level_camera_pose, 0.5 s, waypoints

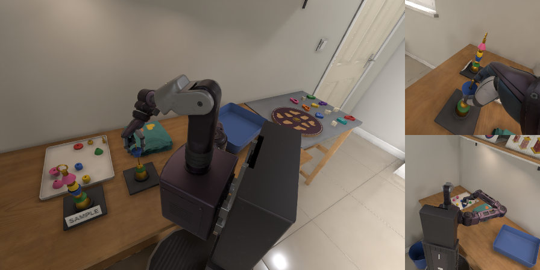R -199 492 479, 25 89 -38, -83 0 -56, 17, tips 13 18 105, 13 58 105, 5 38 53, -9 36 48, -18 34 43. Base. Camera 656, 6 63 77, 100 -10 0
R450623370525589462417500444017t500500500i500500500m500500500r500500500l500500500 B500500500

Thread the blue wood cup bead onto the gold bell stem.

R450636370525589462416500445002t500509498i501492498m500500501
